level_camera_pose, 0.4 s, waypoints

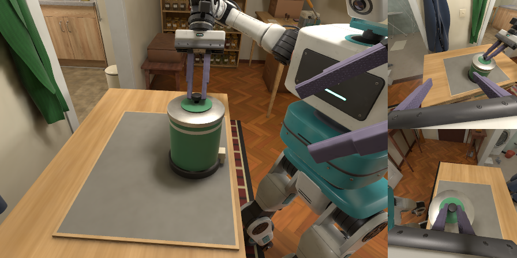R 14 294 554, -5 82 -58, -99 2 11, 27. L 167 170 268, -74 63 22, 21 -9 97, 128. Camera 1380, 1 59 81, 100 -2 0
R504573389495582442401502511027 L542543317426563522521491597128

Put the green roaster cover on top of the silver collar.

R504576388495582442401502511000
